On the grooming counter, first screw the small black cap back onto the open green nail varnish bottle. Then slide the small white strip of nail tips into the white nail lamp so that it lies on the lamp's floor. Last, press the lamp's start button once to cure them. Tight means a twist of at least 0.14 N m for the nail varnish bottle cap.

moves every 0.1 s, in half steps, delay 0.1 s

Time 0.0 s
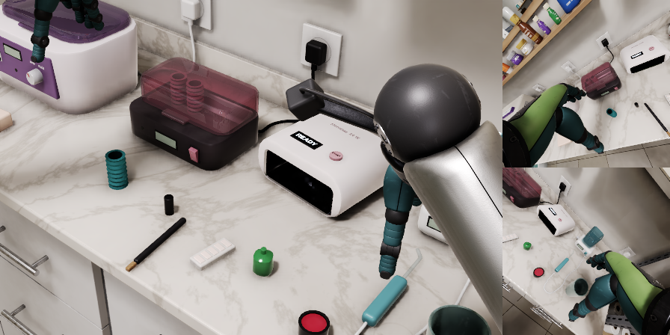C536 R542611377500600499547501588096t515488623i521606624m504606625r487607622l472604602e564598285 L441600461500600500453500412096t515512623i521394624m504394625r487393622l472396602e354589423

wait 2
Li501500500r500511501l500502501
Li502500500m501500500r500542494l502524507
Li502500500m502500500r502563467l506554496
Lr503550448l507561468
Lr502523457l505538455
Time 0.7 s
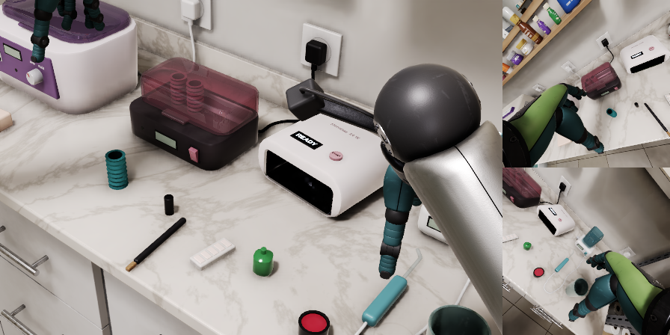C536 R542611377500600499547501588096t515488623i521606624m504606625r487607622l472604602e564598285 L441600461500600500453500412096t515512623i523395624m505394625r488450602l476438605e354589423

Ll501511465
Ll500500486
Lr500500498l501500497
Lr500500498l501500498
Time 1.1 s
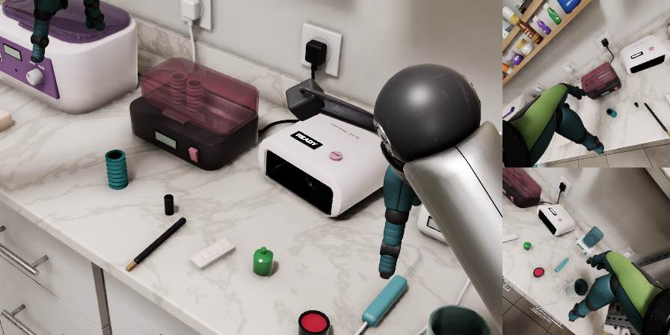C536 R542611377500600499547501588096t515488623i521606624m504606625r487607622l472604602e564598285 L441600461500600500453500412096t515512623i523394624m506394625r490461570l478462563e354589423

Ri501500500r500489501l500498501 Lr500500498
Ri502500500m501500500r500458494l502476507 Lr500500498
Ri502500500m502500500r502437467l506446496 Ll500500499
Rm502500500r503450448l507439468 Lr500500498
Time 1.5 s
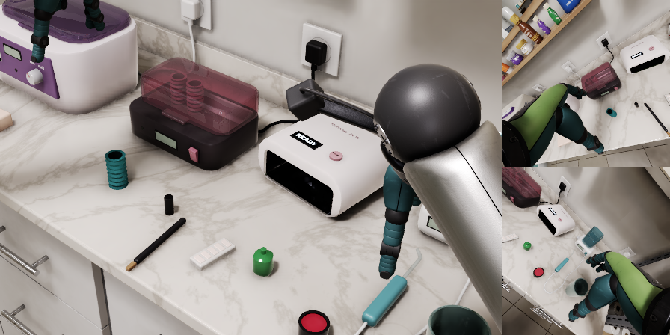C536 R542611377500600499547501588096t515488623i523605624m504606625r487577620l473589608e564599285 L441600461500600500453500412096t515512623i523394624m506394625r490461568l479462561e354589423

Rl505462455 Lr500499499l500499499
Rl501489465 Lr500499499
Rl500500486
Rr500500495l501500495 Li500502501
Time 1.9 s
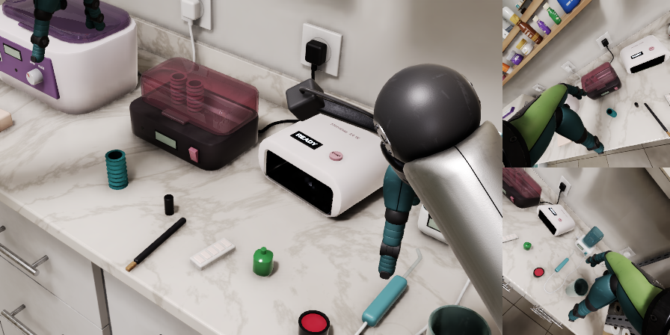C536 R542611377500600499547501588096t515488623i523606624m506606625r490540571l478538564e564599285 L441600461500600500453500412096t515512623i523394624m506394625r490460567l479461560e354589423

Rl501501496 L509516499t500494501i500509501m500506500
Rr500501497l500501497 L520540499t500489501i500514501m500512500
L532564499500498500500t500489501i501512500m500512500
L539578498t500488500i501510500m500512500
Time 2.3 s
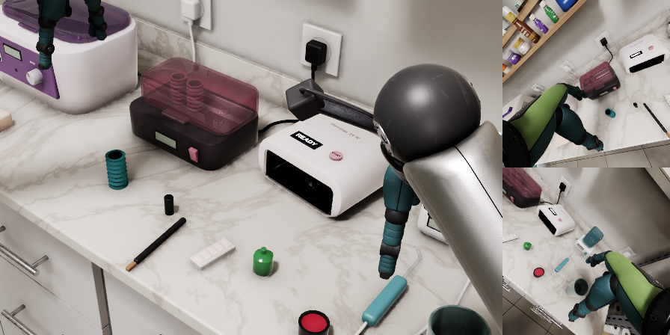C536 R542611377500600499547501588096t515488623i523606624m506606625r490540566l479539560e564598285 L444606461500600500453500412084t515504624i523407626m506403625r490460566l479461560e356593423

L544586497500498500500t500487500i500511500m500512500
L544588497t500488500i500510500m500512500
L544588497502498501500t500495500i500501500m500502500l500500499
L542588496502496501500t501485499i500506499m500506499r500500497l500500498
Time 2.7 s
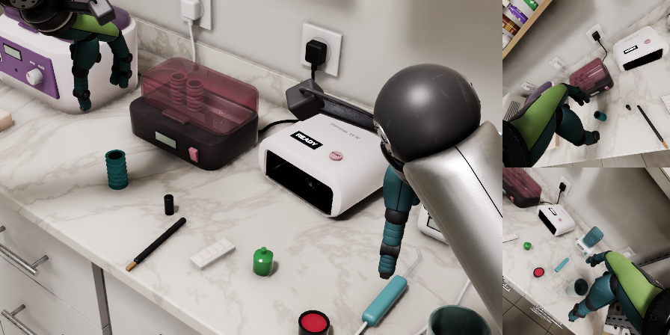C536 R542611377500600499547501588096t515488623i523606624m506606625r490541566l479539560e564598285 L453625460500600499454499411057t515490624i524419626m506417625r490460566l479461560e362602422

L542586496t500497500i500502500m501504500r500500499l501500500
L542586496501498498500t500492499i499506499m500506499r500500499l500500499
L544586497t499504500i500499500m500501500r500500501l500500501
L544584497500498500500e537538492
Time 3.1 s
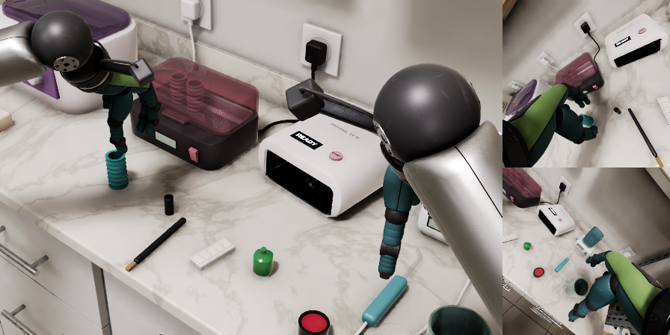C536 R542611377500600499547501588096t515488623i523606624m506606625r490541566l479539560e564598285 L463644459500600500456500410045t515482624i523423625m506422625r490460565l479461559e369612421

L537576497500498500500
L530560498
L518538498
L507514498
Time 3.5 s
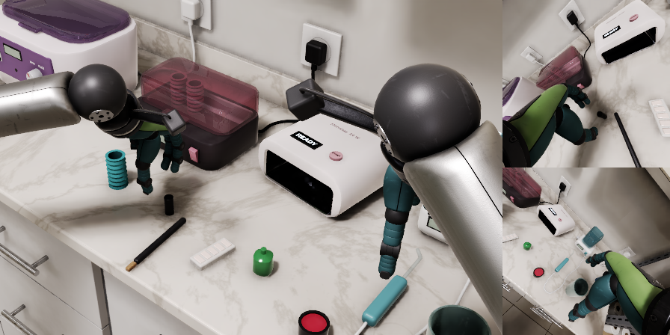C536 R542611377500600499547501588096t515488623i523606624m506606625r490541566l479539560e564598285 L470658459500600499457500410050t515486624i524421625m506421625r490460566l478461560e375618419

hold
hold
L500502500t500499500
L505518504500498500500t500495500i500505500m500504500
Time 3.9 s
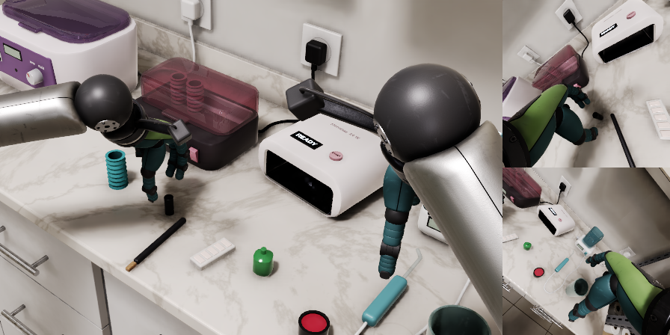C536 R542611377500600499547501588096t515488623i523606624m506606625r490541566l479539560e564598285 L471660458500600500457500410050t515486624i524421625m506421625r490460566l478461560e376619419

L509536505
L507544505t500495500i500505500m500504500
L502540501t500496500i500505500m500504500
L500524500i500504500m500504500
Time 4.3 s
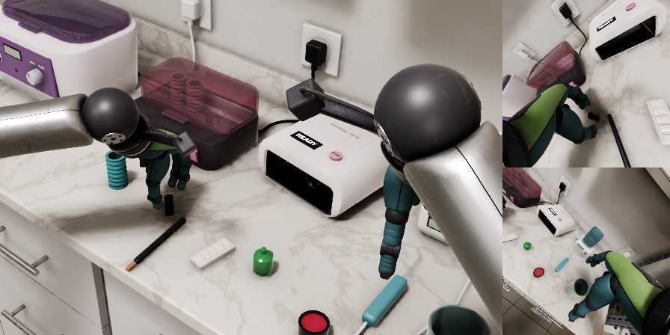C536 R542611377500600499547501588096t515488623i523606624m506606625r490541566l479539560e564599285 L472668459500600500458500409040t515481624i524426625m506425625r490460566l478461560e377622417

Lt500497500i500504500m500504500
Lt500497500i500504500m500504500
Lt500496500i500504500m500504500
Lt500496500i500504500m500504500
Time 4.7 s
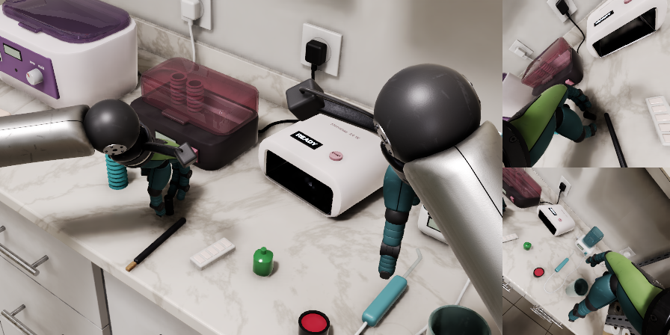C536 R542611377500600499547501588096t515488623i523606624m506606625r490541566l479539560e564599285 L472670459500600500458500409031t515477624i524431625m506430625r490460566l478461560e377622417

Lt500496500i500504500m500504500
Lt500496500i500504500m500504500
Lt500496500i500504500m500504500
Lt500496500i500504500m500504500
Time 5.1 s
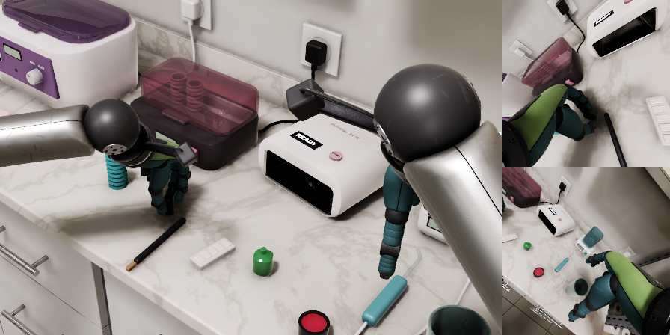C536 R542611377500600499547501588096t515488623i523606624m506606625r490541566l479539560e564599285 L472670459500600500458500409021t515472624i524436625m506435625r490460566l478461560e377622417

Lt500496500i500504500m500504500
Lt500496500i500505500m500504500
Lt500496500i500505500m500504500
Lt500496500i500505500m500504500
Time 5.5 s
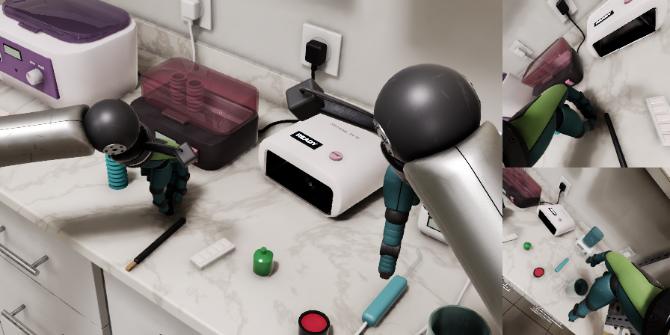C536 R542611377500600499547501588096t515488623i523606624m506606625r490541566l479539560e564599285 L472670459500600500458500409012t515468624i524441625m506440625r490460566l478461560e377622417

Lt500501500i500501500m500504500
Lt500498500i500501500m501500500
Lt501490497i499504498m500502498r500500499l501500499
Lt502483494i498508497m500505497r500500497l501500497
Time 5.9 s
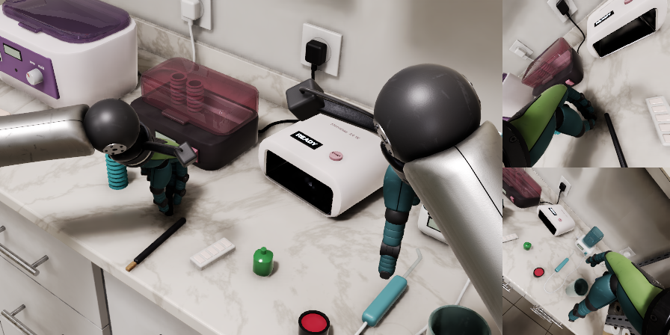C536 R542611377500600499547501588096t515488623i523606624m506606625r490541566l479539560e564599285 L472669459500600500458500409010t515468625i524443626m506442625r490460566l478461560e377622417

Lt501485495
L500496500m499507497r500500497l501500497
L503470497500498500500i498509497r500500497l501500498
L512444490500490500500l500500498
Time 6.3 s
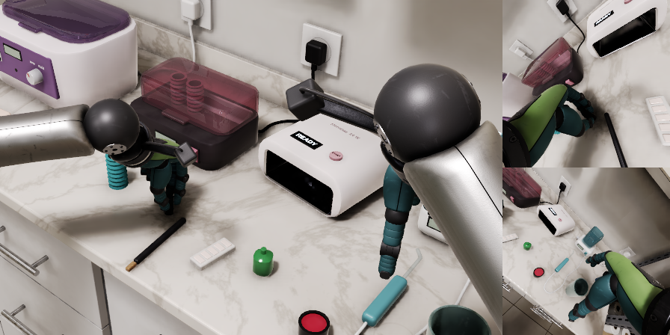C536 R542611377500600499547501588096t515488623i523606624m506606625r490541566l479539560e564599285 L472669459500600500458500409007t515465624i524443625m506442625r490460563l479461557e377622417

L531442473500472500500t502486495r500500497l500500498e548500509
L551452455500456500500t502485495l500500498e584514503
L567464440499444502500t502483494i498510496m500508497r500499497l500499498e618526493
L574470432500438500500t502482493m500508496l500499498e637526481
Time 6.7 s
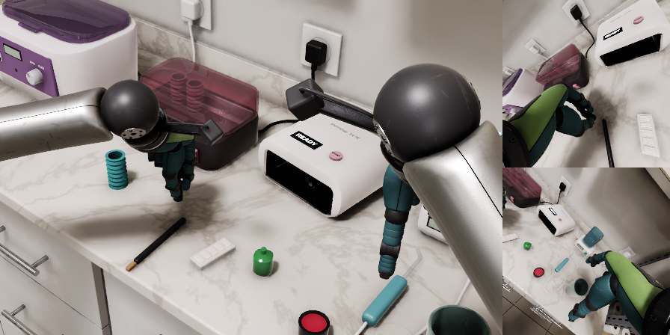C536 R542611377500600499547501588096t515488623i523606624m506606625r490541566l479539560e564598285 L478658454500600500476500403007t515465624i524444626m505443625r490460559l479461554e387623418

L564480443502448501500
L546490457499462502500i498510496r500499499l500499499
L539494463499468502500l500499499e573500482
L544494461500470500500e561452520
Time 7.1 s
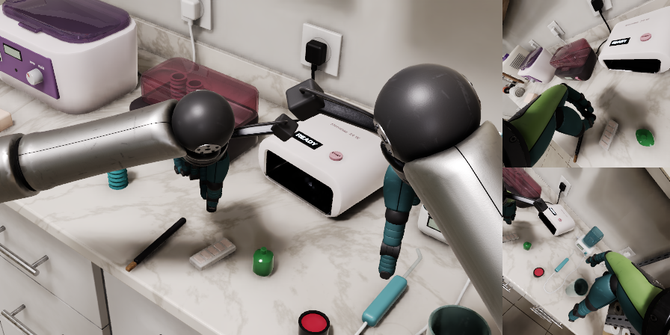C536 R542611377500600499547501588096t515488623i523606624m506606625r490541566l479539560e564598285 L492653440500600500517500402006t515465624i524444625m505443625r490459557l478459552e415627413

L550500457500466500500t502482494r499499499l500499499e563394553
L553506454500454500500e586374545
L551508455498454499500e589402512
L539506463498466499500e571442492
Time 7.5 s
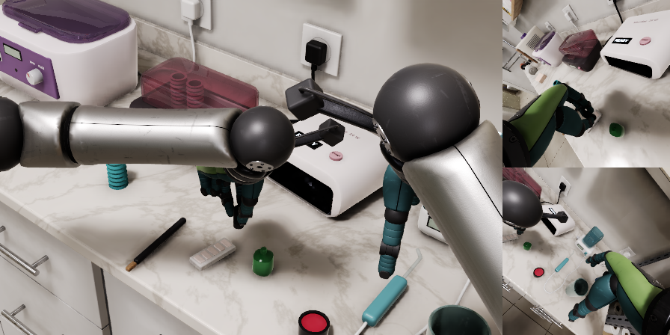C536 R542611377500600499547501588096t515488623i523606624m506606625r490541566l479539560e564598285 L504654430500600501545501411006t515465624i524444625m505443624r490458556l478458551e432605420

L524504477498478499500e545470489
hold
hold
hold
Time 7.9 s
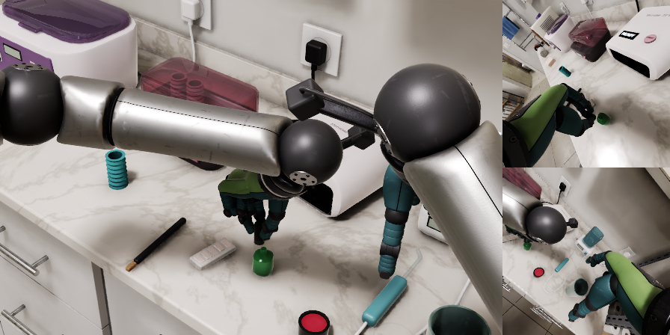C536 R542611377500600499547501588096t515488623i523606624m506606625r490541566l479539560e564598285 L508654426500600500557500418006t515465624i524444625m505443625r490458556l478458551e438601418

L508514503502500501500e510496497
L515526506e516498491
L511524504502500501500e512504492
L504518501
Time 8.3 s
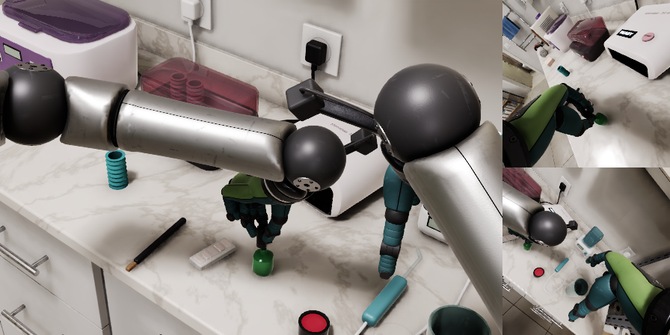C536 R542611377500600499547501588096t515488623i523606624m506606625r490541566l479539560e564598285 L510658427500600501557501418006t515465624i524444625m505443625r490458556l478458551e440601417

L500514500
L500512500
L500508500
L499508502500506500500
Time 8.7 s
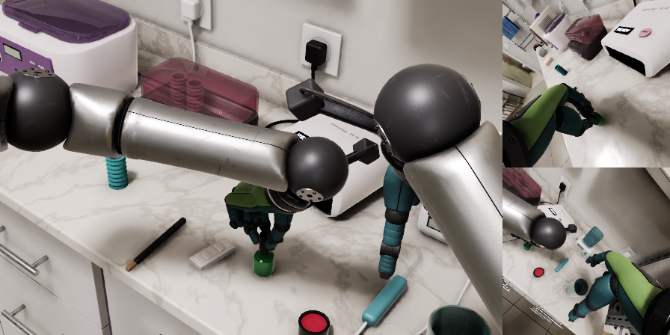C536 R542611377500600499547501588096t515488623i523606624m506606625r490541566l479539560e564599285 L510660427500600502557501418006t515465624i524444625m505443624r490458556l478458551e441602416

L499508502500538500500
L498508499500570500500
L498508499500584500500e438478541
L500508500500588500500e433472541
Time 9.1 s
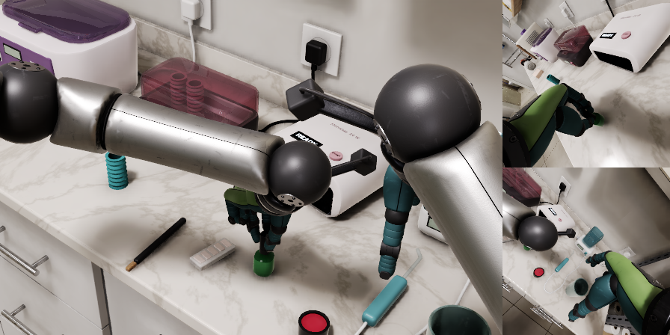C536 R542611377500600499547501588096t515488623i523606624m506606625r490541566l479539560e564599285 L510660427501600502533501406006t515465624i524444625m505443624r490458556l478458551e435601420

L498508499499588502500e428474537
L498508499499588502500e428478533
L498508499498590499500e426476528
L498508499498588499500e430476523
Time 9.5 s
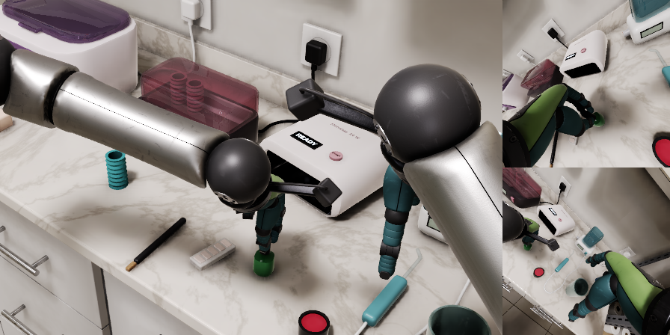C536 R542611377500600499547501588096t515488623i523606624m506606625r490541566l479539560e564599285 L510660427501600501461501408006t515465624i524444625m505443624r490458556l478458551e417593430

L496508499500588500500e437476519
L496508499500588500500e448474515
L496510499497584501500e464470512
L498510499497580501500e482464508
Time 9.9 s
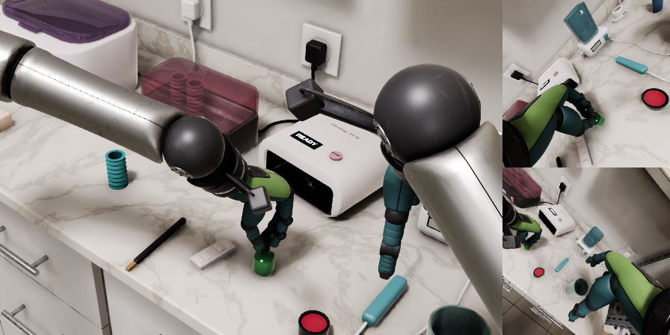C536 R542611377500600499547501588096t515488623i523606624m506606625r490541566l479539560e564599285 L510660427501600500417501444006t515465624i524444625m505443624r490458556l478458551e408588433

L498508499498570499500e496466505
L498508499498562499500
L498508499500556500500
L498508499500554500500
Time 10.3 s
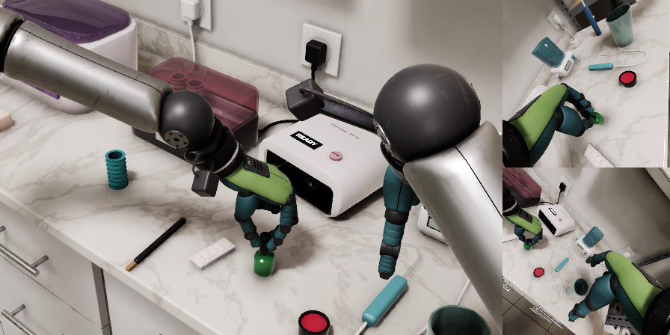C536 R542611377500600499547501588096t515488623i523606624m506606625r490541566l479539560e564599285 L509660427501600499400501494006t515465624i524444625m505443624r490458556l478458551e406581434

L500508500500556500500e500548494
L498508499500558500500e504568489
L496508499497564501500
L498508499497578501500
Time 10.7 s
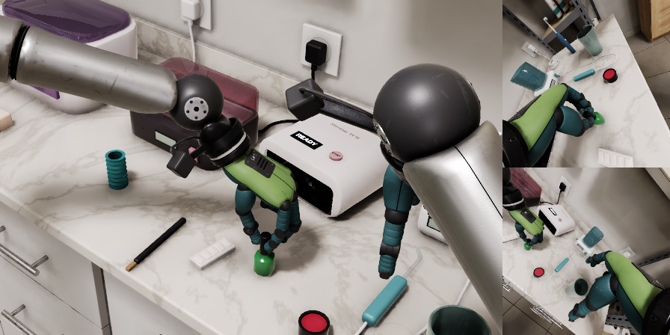C536 R542611377500600499547501588096t515488623i523606624m506606625r490541566l479539560e564598285 L509660427501600499409501540006t515465624i524444625m505443624r490458556l478458551e408591432

L499510497500588500500
L497508497500590500500
L497508497497572501500t501482493i498510496m500507497r500499499
L499508497497536501500
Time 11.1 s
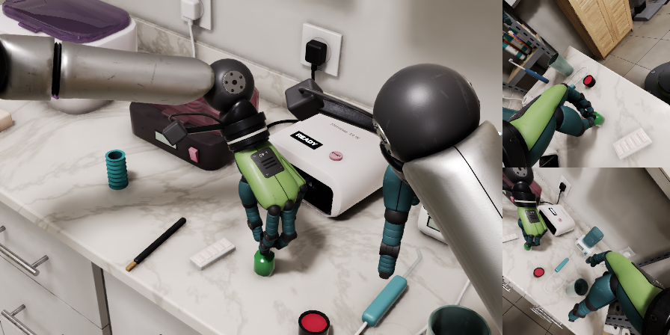C536 R542611377500600499547501588096t515488623i523606624m506606625r490541566l479539560e564598285 L509660427501600499444501583006t515465624i524444625m505443624r490458556l478458551e420595428

hold
hold
hold
Rt500505501i500492501m500495500 L499486497e498484506
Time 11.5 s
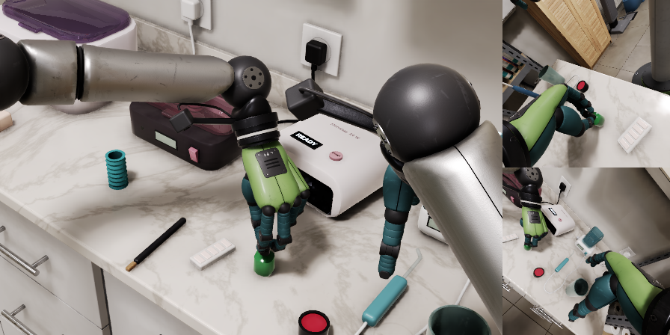C536 R542611377500600499547501588096t515488623i523606624m506606625r490541566l479539560e564598285 L509660427500600498458502591006t515464624i524445625m505443624r490457556l478458551e425595427

Rt500510501i500486501m500489500 L498466499499496502500
Rt500511501i501486501m500488500 L501458503500484500500
Rt500513500i501489500m500488500 L501466503500470500500
Rt500512500i500496500m500488500 L504472506500454500500
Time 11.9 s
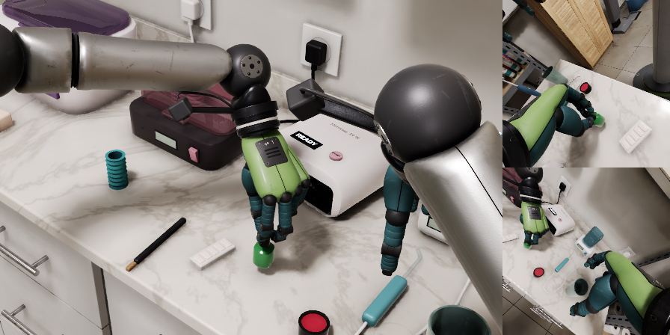C536 R542611377500600499547501588079t515499624i524591626m506595625r490541566l479539560e564599285 L509654427500600498450501587006t514464624i524445625m505443624r490457556l478458551e420591429

R499502502502500501500t500505500i500496500m500495500 L506478507500438500500
R496508511507502509500t500505500i500497500m500495500 L505476508500424500500e439470520
R494514523515506518500t500508500i500497500r500500499 L505474508500418500500e444456518
R491522535521508525500t500502500i500499500 L507474509501422498500e458452514
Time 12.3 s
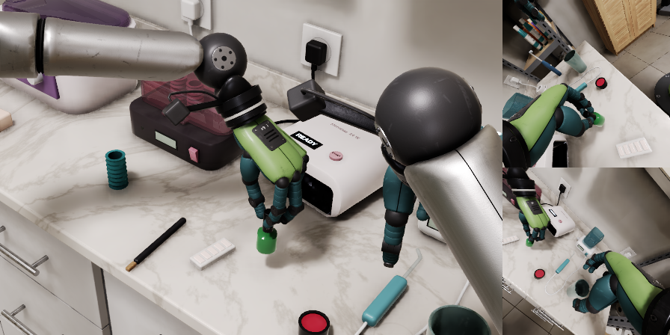C536 R541612378497600502547500588065t515507624i524586626m506587625r490541566l479539560e564600284 L510650429500600499419501559006t514464624i524445625m505443624r490457556l478458551e411587432

R489528541525508531500t500507500i500496500m500496500 L506478507501428498500e475450510
R488530545526508533500t500498500i500499500m501500500 L506478507498430499500
R488532545528508534500m500501500 L507478505498434499500e493478502
R487532546528510534500i500502500 L506480507500434500500e496512500
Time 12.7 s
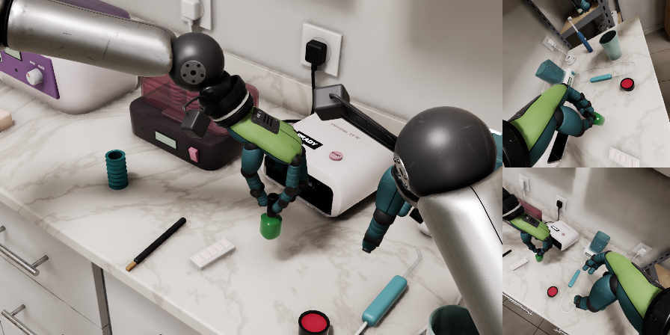C536 R537618389473594522554495584056t515512624i524583626m506583625r490541566l479539560e559611281 L512644430501600499400501501006t514464624i524445625m505443624r490457556l478458551e405576435

R486536550531510537500t500498500 L505478508500426500500e505520498
R482542555534512540500 L507474511500418500500e522508498
R480544559535512543500 L509472510500414500500e540498496
R479548563538512546500 L511472510500410500500e557494491
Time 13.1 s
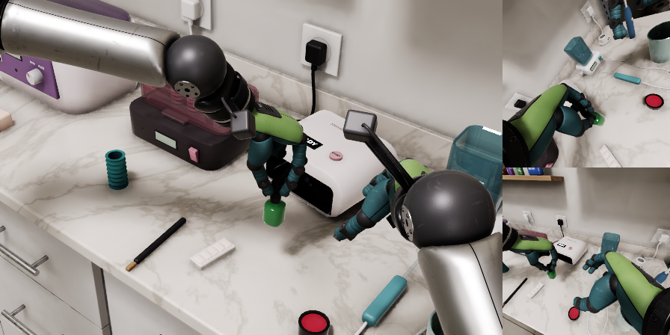C536 R533626401451574546562493578060t515510624i524584626m506585625r490540566l479539560e550625280 L513639432501600499415501447006t514464624i524445625m505443624r490457556l478458551e409578434

R479550563538514546500 L508472512502412501500e569492487
R479550563538514546500 L507472509502414501500e573492482
R476548564536512546500 L508476507500422500500e572492480
R478544560533512542500 L506482507499436502500e563488481
